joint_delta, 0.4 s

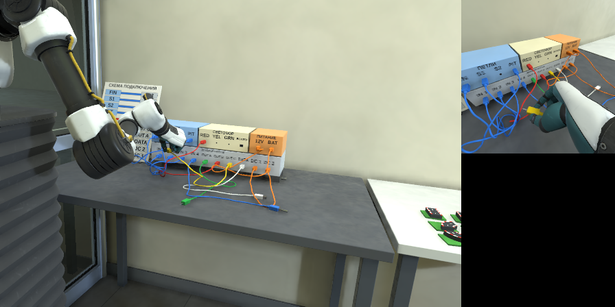R joints -17 32 120 -1 -57 94, 428 -364 134, 52 33 -79, 53 -85 0, 3, tips 17 34 124, 16 58 125, 7 45 62, -10 43 56, -22 42 51. Torso joints 417. Base. Camera -684 -681 395, 97 8 -23, 10 -99 6

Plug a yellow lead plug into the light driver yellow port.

R660491378455374570497t504528489i505474487m500499500r500500500l501500500 B500500500
